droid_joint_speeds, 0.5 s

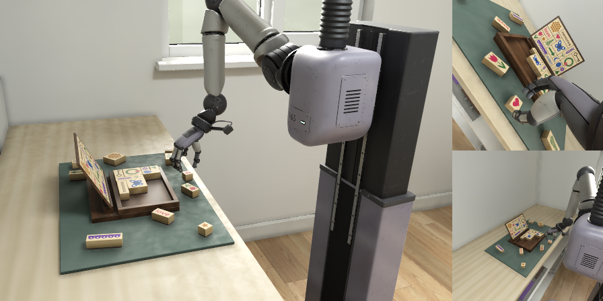R joints 157 47 -46 141 -45 34 -26, 286 -308 52, 0 0 -100, 100 10 0, 36, tips 12 15 104, 20 63 105, 5 64 105, -8 33 55. Torso joints 739. Base. Camera 702 812 580, -41 -84 -37, -90 43 3

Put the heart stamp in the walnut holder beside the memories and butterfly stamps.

[-0.24, 0.03, 0.13, -0.06, 0.00, 0.12, 0.03, 0.61, 0.000, 0.009, 0.000, 0.000, -0.008, 0.000, 0.000, -0.008, 0.000, 0.000, 0.000, 0.000, 0.002, 0.000, 0.000, 0.000]
